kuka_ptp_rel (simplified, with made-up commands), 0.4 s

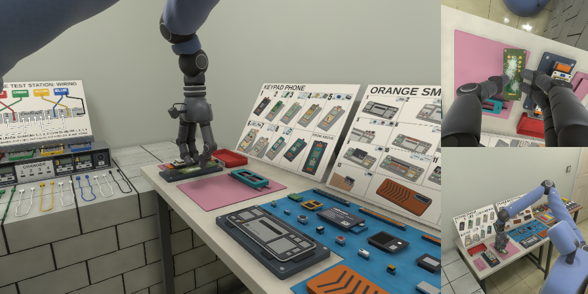R joints 126 26 -116 118 -67 25 88, 648 -61 74, -1 0 -100, -3 100 0, 20, tips 0 -21 177, 15 22 178, -15 21 179. Torso joints 461. Base. Camera 209 -686 303, 62 74 -25, 76 -65 -3

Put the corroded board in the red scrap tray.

PTP_REL {A1 -0.03, A2 -6.54, A3 -3.47, A4 -11.19, A5 2.34, A6 3.65, A7 -32.24}
GRIP(4.8)
